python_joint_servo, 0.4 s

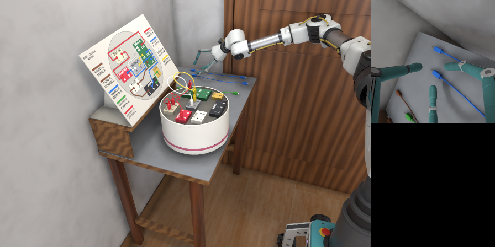R joints 104 71 -112 80 62 -28 -138, 808 -639 793, 73 -14 -67, -66 13 -74, 47, tips 0 -30 200, 26 15 200, -26 15 199. Torso joints 198. Base. Camera 351 764 1553, 29 -73 -61, -94 -32 -7
arm.servo_j([1.811, 1.232, -1.954, 1.391, 1.088, -0.483, -2.409])
arm.gripper.move(0.047)
arm.move_thumb(0.000, -0.030, 0.200)
arm.move_index(0.026, 0.015, 0.200)
arm.move_middle(-0.026, 0.015, 0.199)
torso.move(0.198)
base.move(0.000, 0.000, 0.000)

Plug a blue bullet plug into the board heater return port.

arm.servo_j([1.780, 1.228, -1.953, 1.374, 1.063, -0.416, -2.401])
arm.gripper.move(0.034)
arm.move_thumb(0.000, -0.022, 0.200)
arm.move_index(0.018, 0.010, 0.200)
arm.move_middle(-0.019, 0.011, 0.199)
